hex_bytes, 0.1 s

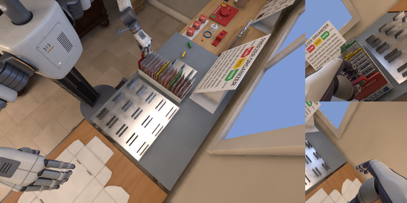R -285 440 -20, 0 100 0, 93 0 -37, 96, tips 15 -12 123, 21 106 124, 4 106 125, -13 107 122, -28 104 102. L -46 731 601, 7 100 -6, -76 9 65, 7, tips 15 -36 124, 29 -57 124, 8 -57 125, -10 -43 56, -22 -42 51. Base. Camera 906, 1 94 35, 100 -1 0

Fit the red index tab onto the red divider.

800800800800800800000800800800800800800800800800800800800800800800800800800800800800DF37FF8218028077E58018007E6801800800800800800800800800800
